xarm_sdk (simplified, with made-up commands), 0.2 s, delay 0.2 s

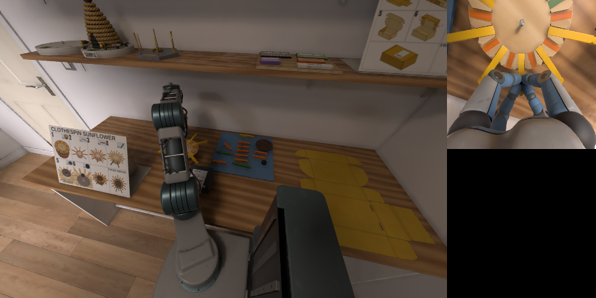R 354 -557 109, 3 2 -100, 97 -23 2, 8, tips 0 -13 157, 13 0 158, 0 13 157, -13 0 157. Base. Head -78 44. Camera -43 82 675, 15 -70 -69, -98 -21 0
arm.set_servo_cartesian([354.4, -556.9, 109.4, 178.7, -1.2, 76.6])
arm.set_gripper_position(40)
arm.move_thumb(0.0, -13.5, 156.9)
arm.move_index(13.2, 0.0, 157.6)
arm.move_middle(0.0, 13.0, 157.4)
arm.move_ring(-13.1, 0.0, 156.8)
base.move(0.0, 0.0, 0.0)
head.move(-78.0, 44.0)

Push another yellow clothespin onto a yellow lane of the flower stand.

arm.set_servo_cartesian([353.3, -556.3, 116.8, 178.8, -1.3, 76.6])
arm.set_gripper_position(98)
arm.move_thumb(0.0, -21.2, 157.4)
arm.move_index(20.6, 0.0, 157.2)
arm.move_middle(0.0, 20.6, 156.9)
arm.move_ring(-20.7, 0.0, 157.4)
base.move(-0.1, 0.0, 0.0)
head.move(-77.9, 44.0)
